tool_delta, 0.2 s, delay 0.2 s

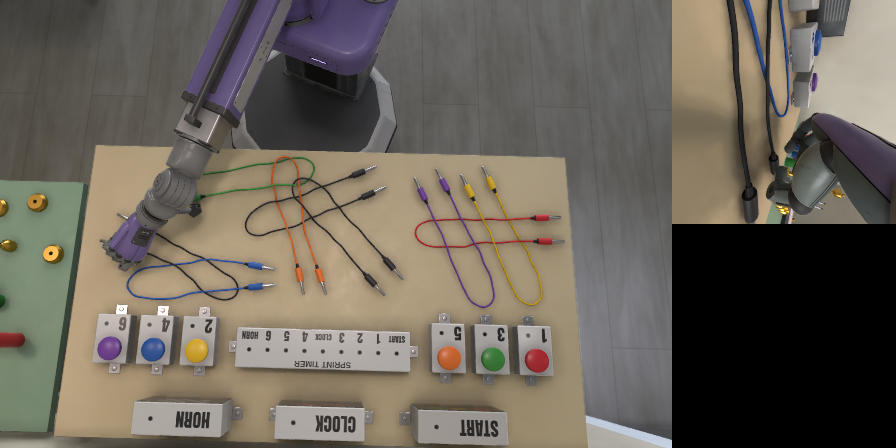R -473 1100 210, -74 65 13, -17 0 -99, 7, tips 17 29 104, 18 66 105, 6 36 86, -9 31 78, -18 32 70. Base. Camera 1120, 0 97 23, 100 0 0

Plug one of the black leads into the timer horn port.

R492503504500500500504t499497500i499504500m500500500r500500500l500500501
